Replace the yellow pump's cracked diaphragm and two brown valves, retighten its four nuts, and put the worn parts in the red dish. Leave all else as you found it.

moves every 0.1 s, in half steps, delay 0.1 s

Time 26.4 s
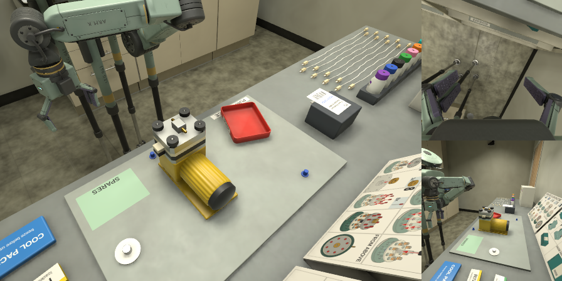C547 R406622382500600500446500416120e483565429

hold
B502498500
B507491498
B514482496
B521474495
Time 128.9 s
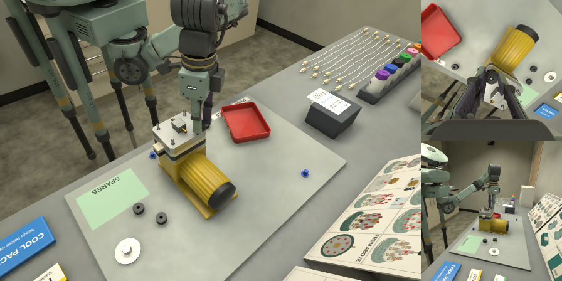C547 R495599355500600500494500400023e512568438

R500500500500370500500e497496501
R500500500500428500510
R500500500500522500507
R500500500500596500500
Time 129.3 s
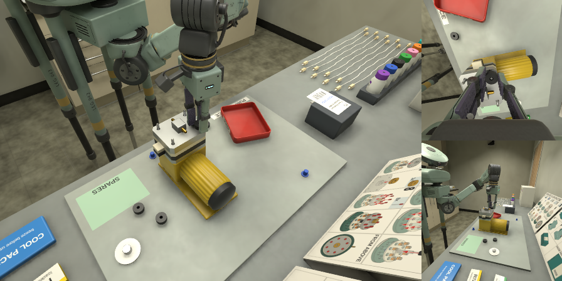C547 R495599355500600500539500408027e513569438

R500500500500624500500
R500500500500626500500e517534478
R500500500500626500500e506512489
R497500501500628500500e501504496
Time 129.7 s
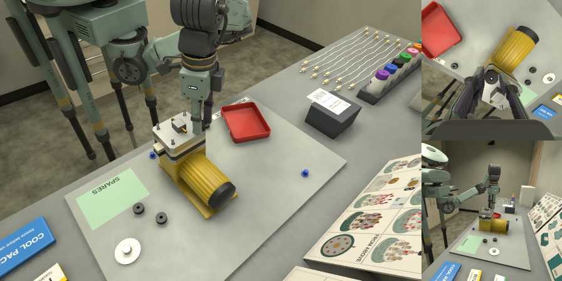C547 R495599355500600500454500411030e517576434

R497500501500628500500e498498499
R500500500500626500500e504510491
R502500501500626500500e508522484
R500502500500572500488e504508495
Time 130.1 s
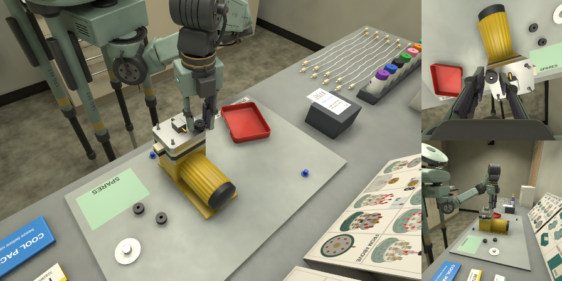C547 R495599355500600500402500480030e518579432

R500502500500480500500
R499498502501404498500
R500498500501376498500e472444530
R500498500500372500500
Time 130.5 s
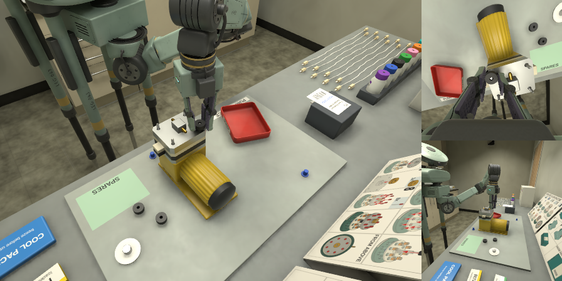C547 R495599355500600500419500442024e515572436

R500498500500372500500e481468516
R502498501500372500492e497492503
R502498501500374500500e500498500
R502498501500374500500e497496501
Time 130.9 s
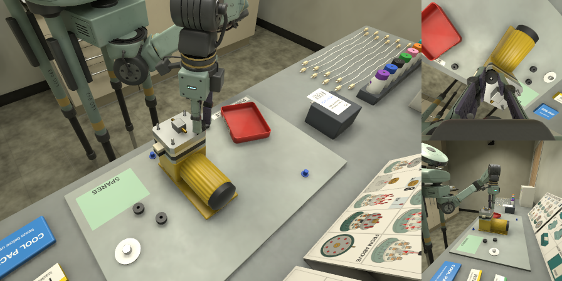C547 R495599355500600500494500400023e512568438

R502498501500372500500e498498499
R499500502500428500510
R499500502500524500507
R500500500500596500500
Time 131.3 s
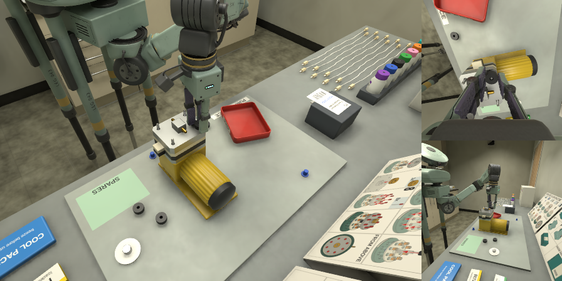C547 R495599355500600500539500408031e513569438

R501500498502624501500
R500500500502624501500e514528480
R498500499500628500500e502504494
R497500501500626500500e499500502
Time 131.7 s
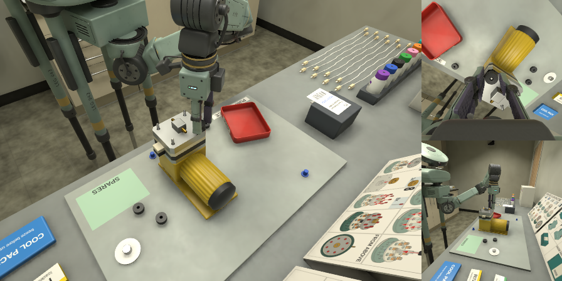C547 R495599355500600500454500411030e516576434

R499500502500626500500e501504498
R500500500500626500500e505512493
R500500500500628500500e505510493
R500500500500574500488
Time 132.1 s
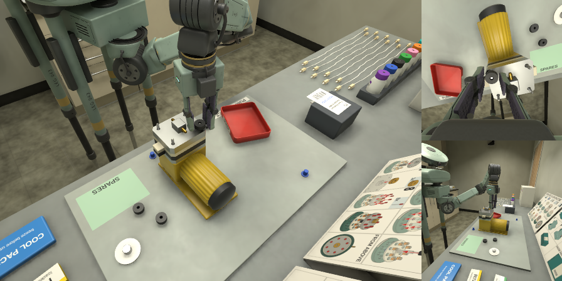C547 R495599355500600500402500481030e517577433

R500500500500478500500e491476514
R500500500500404500500
R500500500500374500500
R500500500500372500500e476458523
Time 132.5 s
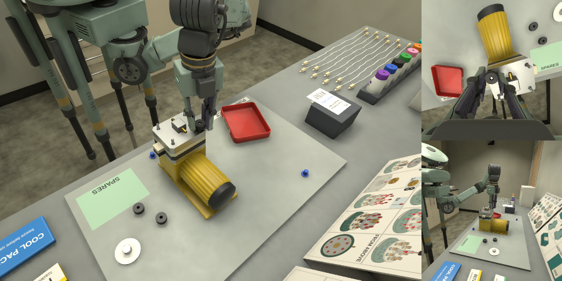C547 R495599355500600500419500442024e514571437

R500500500500372500500e482470514
R500500500500374500492e494490504
R503500499500372500500e503504499
R502500501500374500500e503504497
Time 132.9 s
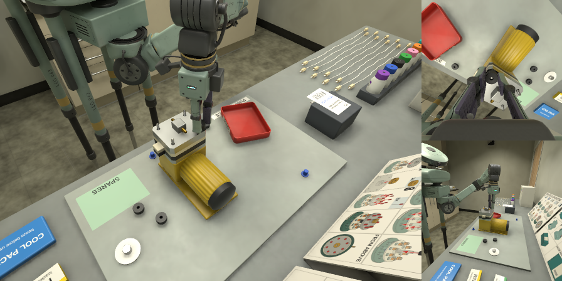C547 R495599355500600500494500400023e512567438

R502500501501370498500e497496501
R500498500501400498500e498498499
R500494500500448500500e504508495
hold
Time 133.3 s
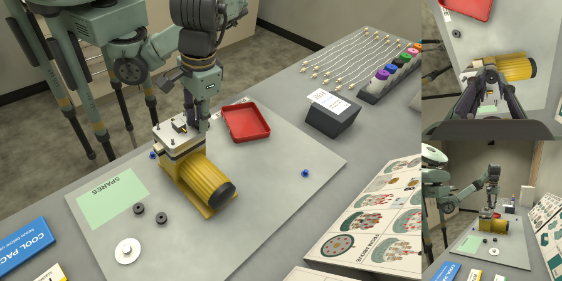C547 R495599355500600500558500419023e512568438

R500498500500498500500
hold
hold
hold
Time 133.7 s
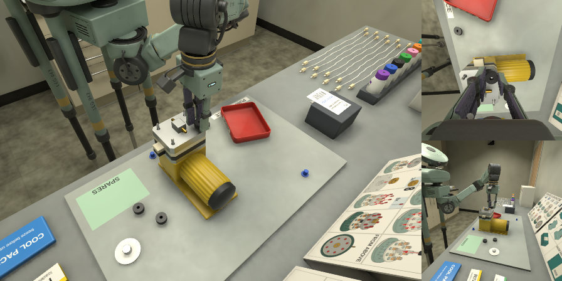C547 R495598355500600500559500419023e512568438

R500476500
R502452501
R513444499500498500500
R529456496500494500500
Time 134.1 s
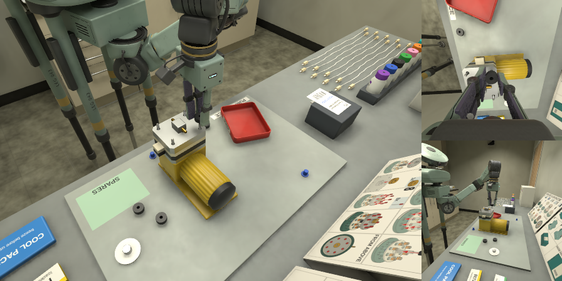C547 R496591355500600500559500419023e511565436

R556486493500492500500
R576516492500490500500
R586550492500490500500
R582576492500490500500
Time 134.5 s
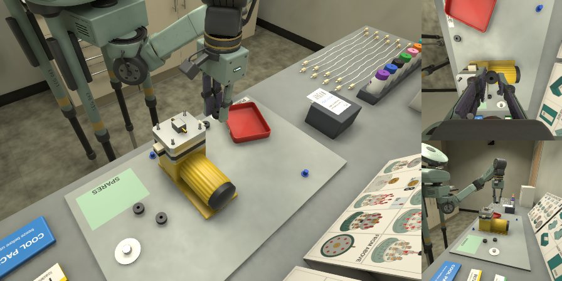C547 R509592353499600500564501423023e512568436

R564598494501488498500
R546608496499488497500
R529610496499488497500
R520612497500488500500
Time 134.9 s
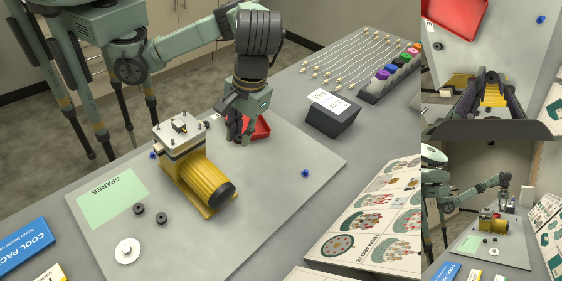C547 R520614352500600500570500429023e518578439

R513606499500490500500
R506596500498492499500
R502570501498494499500
R500546500500494500500
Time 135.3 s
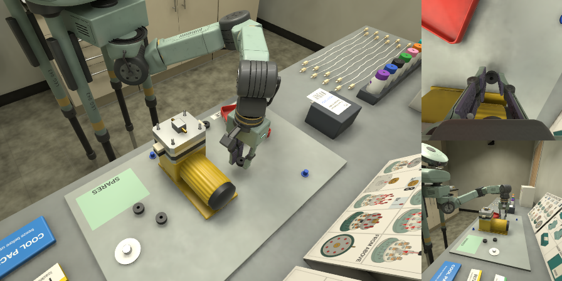C547 R522633352500600500575500433023e521587441

R500522500
R500510500500500500513
hold
hold
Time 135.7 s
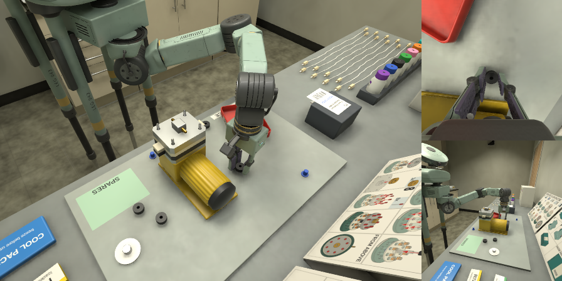C547 R522637352500600500575500434030e522588441

hold
hold
hold
R500474500500508500500
R500444500500522500500
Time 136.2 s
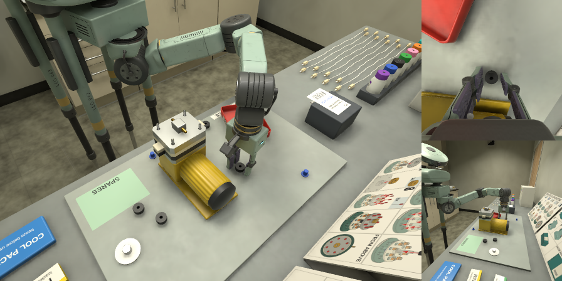C547 R522636352500600500575500434036e521587441

R496410500500546500500
R489396500500568500500
R478386500500582500500
R467388503500584500500
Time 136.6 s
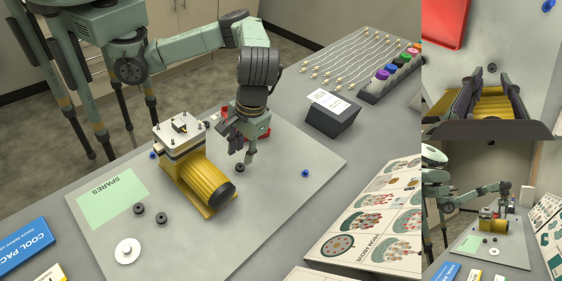C547 R521618352500600500546500411036e519581438

R452394503500586500500
R435404503502586501500
R415422504502586501500e483470472
R400440505502586501500e482466480
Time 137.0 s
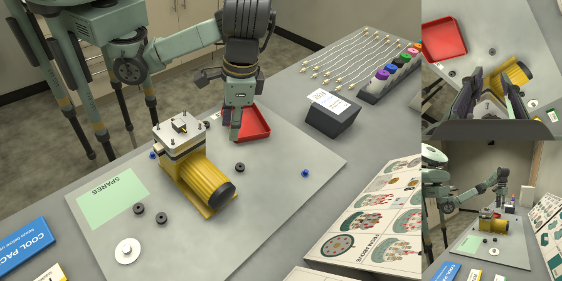C547 R510596353500600500488500401036e516575433

R391464506500584500500e485474484
R391484506500580500500e491486479
R414504506501564503500e499504480
R441516503501548503500e504512482
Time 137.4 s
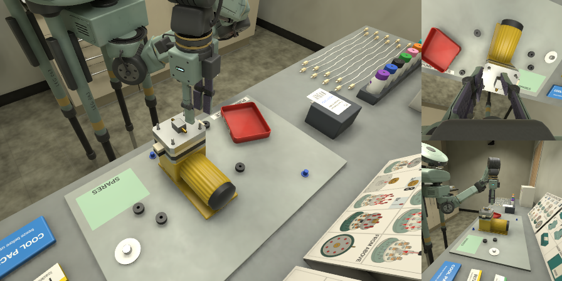C547 R488590354501600500435500424036e514571429

R471518502501526503500
R489510500
hold
R500502500
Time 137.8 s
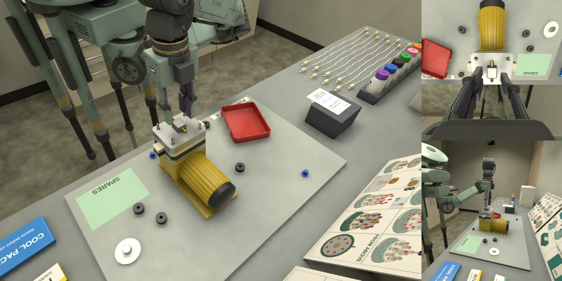C547 R483592355500600500424500435036e514573428

hold
hold
hold
R501516498
R501530498
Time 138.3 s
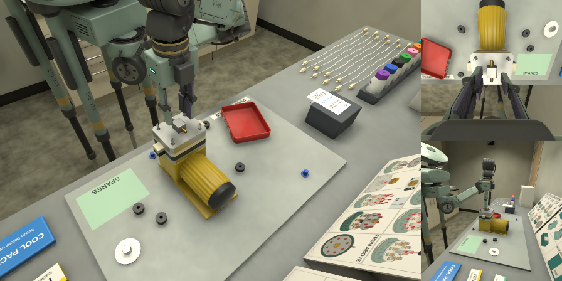C547 R483594355500600500424500435036e515573428

R500534500
R500528500498500499478
R502518501
R502508501500500500500
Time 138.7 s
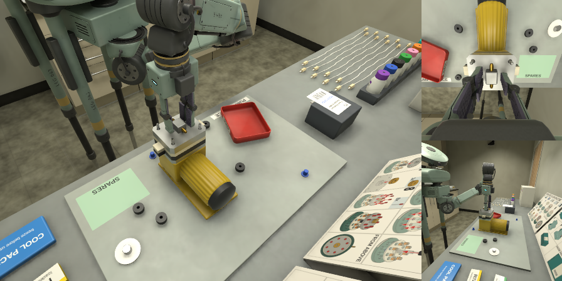C547 R483599355500600500424500435031e516577429

R500502500
hold
hold
R500482500
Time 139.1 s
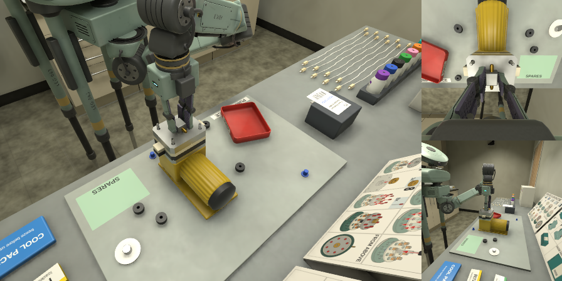C547 R483600355500600500424500435024e516577429

R500462500
R498448499
R500444500e482468497
R502448501e478462502
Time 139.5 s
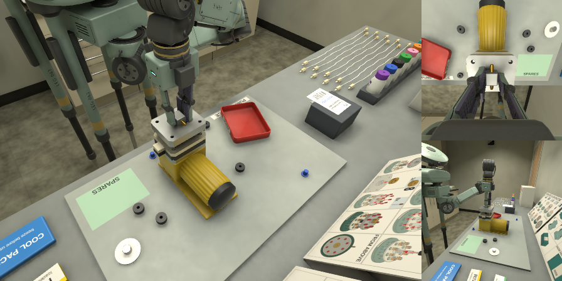C547 R483591354500600500424500435024e514572428

R509452499e478460509
R538466491e481468510
R572480480e488478508
R606496474e495492502
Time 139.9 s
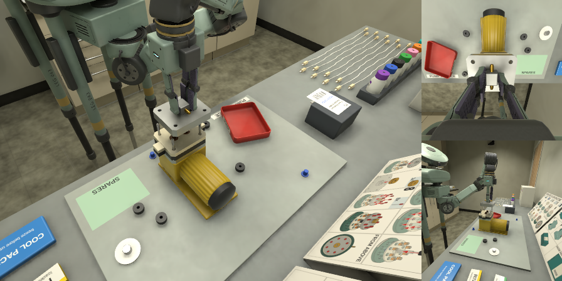C547 R490584353500600500424500435024e510566429

R620506470e501502492
R627520469e506514483
R626530466e510522474
R619548468e512532473
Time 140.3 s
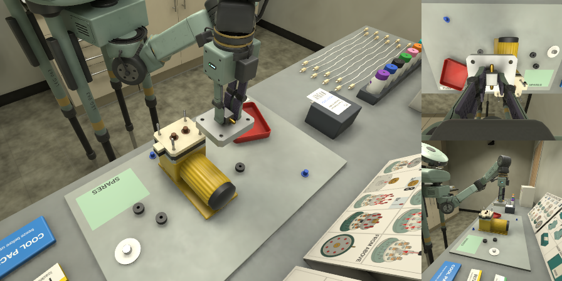C547 R515588346499600500424500435024e511568426

R611562471e516538474
R599582475e520546480
R583598478e524552488
R562612483e526558499
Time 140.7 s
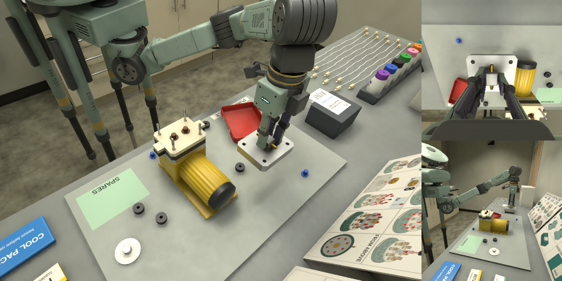C547 R536604341499600500424500435024e515577422

R543618488e527560508
R524610494e524556515
R510590497e518544513
R501550498
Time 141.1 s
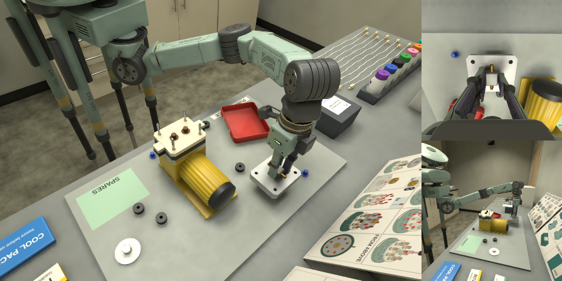C547 R542626340500600500424500435024e520588424

R498518499
hold
R500496500
hold
hold
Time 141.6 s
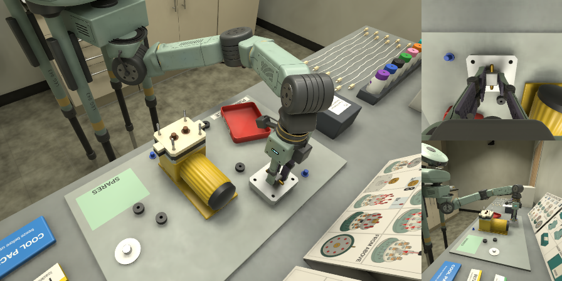C547 R542629339500600500424500435024e520590424

R500506500
R500516500
R500516500
R500508500500500500511
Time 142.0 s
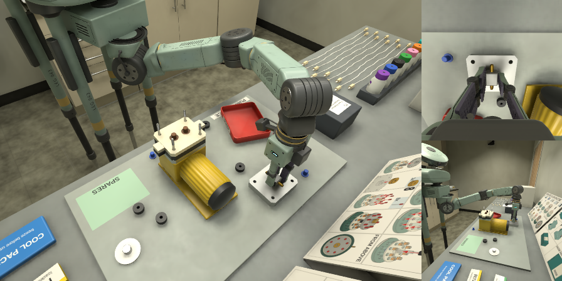C547 R542631339500600500424500435024e521591425

hold
hold
hold
hold
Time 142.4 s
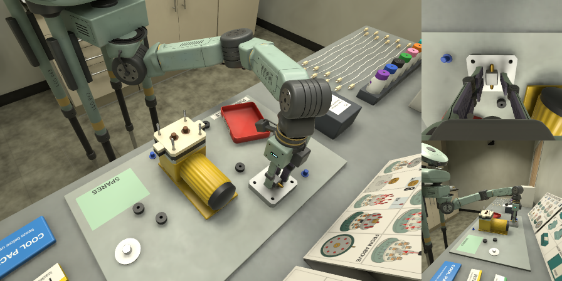C547 R542632339500600500424500435035e521591425

hold
R499472502
R495440502500500500486
R476408506
R454394515
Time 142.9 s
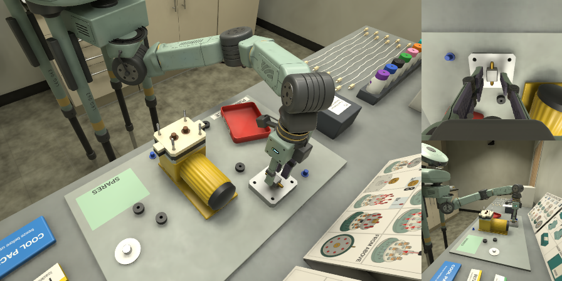C547 R541624340500600500424500435033e519586424

R430398523
R410408528
R396424532
R389436535
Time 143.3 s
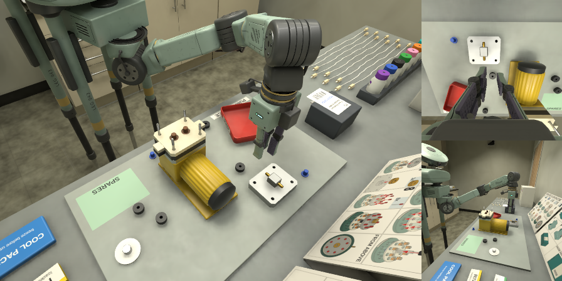C547 R526604345501600500424500435021e516576428

R385446538
R383452537
R379460538e481462521
R384470535e480464518
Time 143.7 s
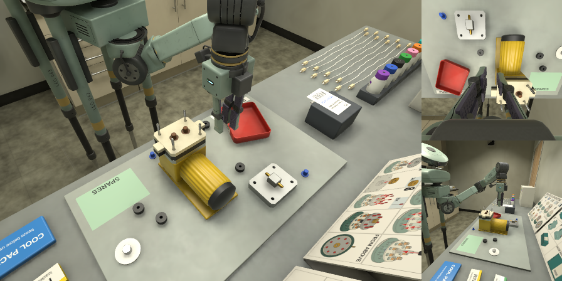C547 R502593352501600499424500435021e512568434

R410494528
R442518519
R474544507
R491554501
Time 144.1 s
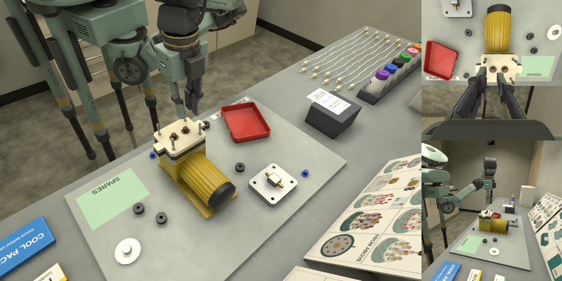C547 R486593357501600500424501435021e512567437

R500540500
R500518500
hold
hold
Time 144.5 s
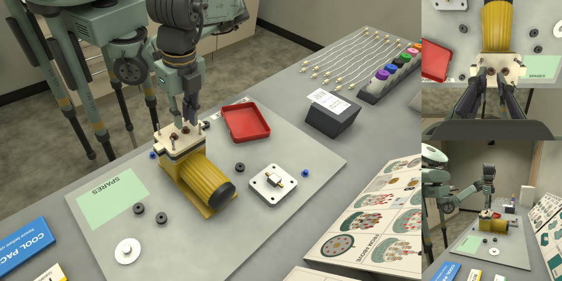C547 R486599357500600500424500435021e513569437

hold
R500512500
R500524500
R502528501
R500522500500500500487
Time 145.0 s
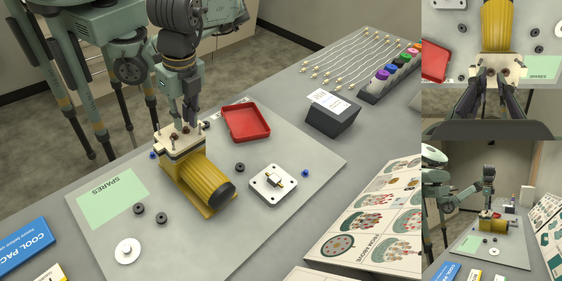C547 R486603357500600500424500435021e514571438

R500512500
R500506500
hold
hold
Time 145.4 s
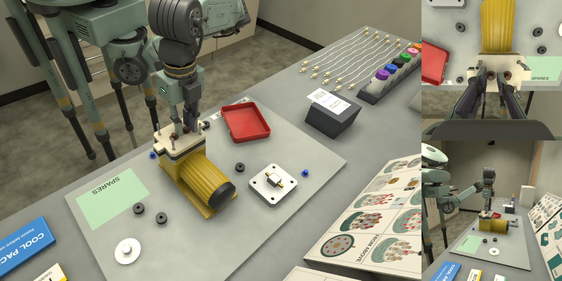C547 R486605357500600500424500435019e515572438

hold
hold
R500500500500500500496
hold
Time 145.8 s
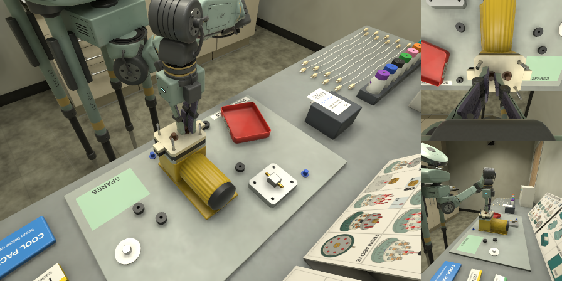C547 R486605357500600500424500435010e515572438

hold
R500478500500500500504
R500454500
R498438499
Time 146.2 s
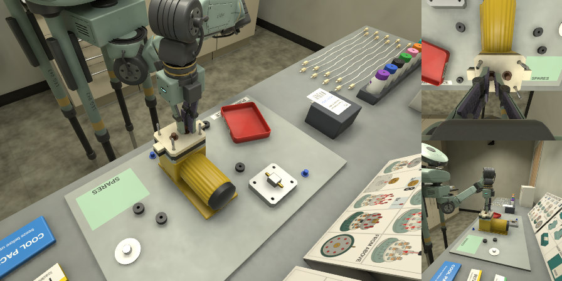C547 R486602357500600500424500435009e514570437

R499438502e481468493
R504444506500498500500e481470499
R510456512500496500500
R530480533500494500500
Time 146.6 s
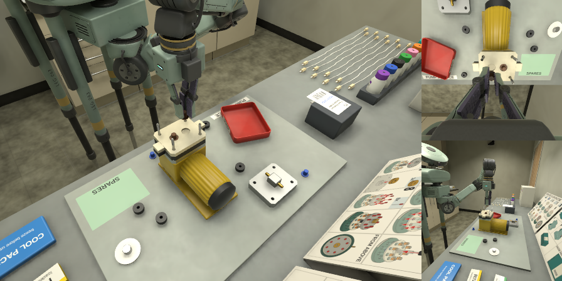C547 R486590358500600500424500435009e510565437

R550506555500492500500
R566532574502490501500
R572548581502488501500e517544590
R573558583502486501500e513550595
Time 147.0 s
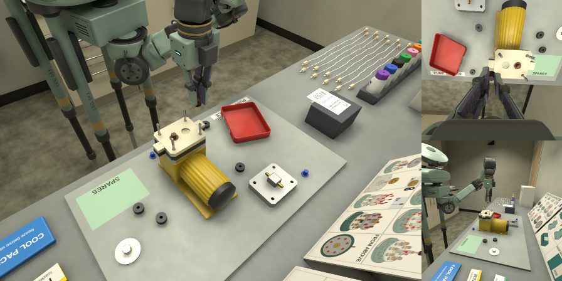C547 R497592370500600500428500430009e514572452

R572560581500486500500e505546596
R570564580500486500500e488528600
R567568577503488499500e482526594
R562576573503488499500e473518590
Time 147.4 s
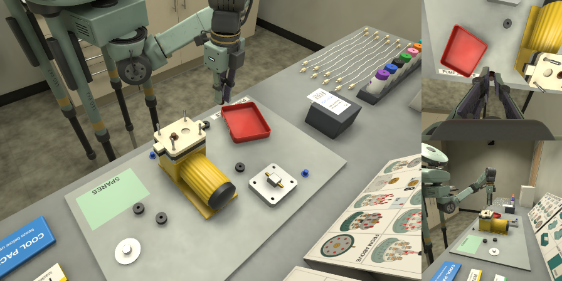C547 R511605386499600500436499423009e513579472

R557582564500488500500e472522579
R542580548500488500500e480526559
R525570529500490500500
R510544512501494498500
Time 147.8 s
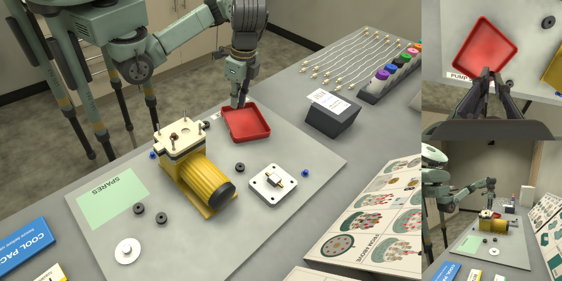C547 R521621398499600500442500418009e509585484

R503518503
hold
hold
hold
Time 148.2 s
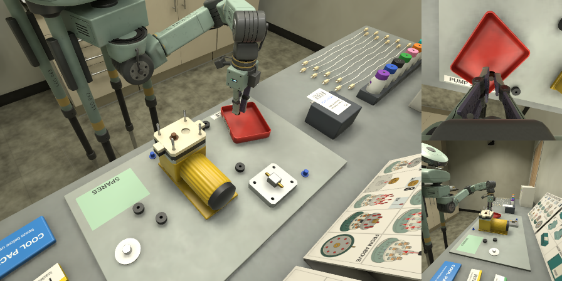C547 R522626399500600500444500417009e509586485

R500520500
R502538501
R502544501
R500536500
